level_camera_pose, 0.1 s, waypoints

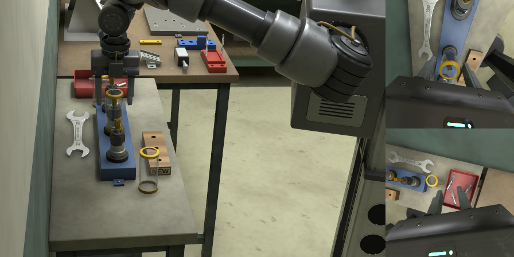R -200 607 1621, -34 90 -25, -59 0 80, 34. L -143 660 1331, -1 100 0, 98 1 17, 62. Base. Camera 786, 3 48 88, 100 -7 0
R450652655466590475441500580034 L464665583499600500598501517062 B500500500

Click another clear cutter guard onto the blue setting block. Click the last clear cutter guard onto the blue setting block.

R450652655467591476441500580064 L464662583500600500599500517062 B500500501
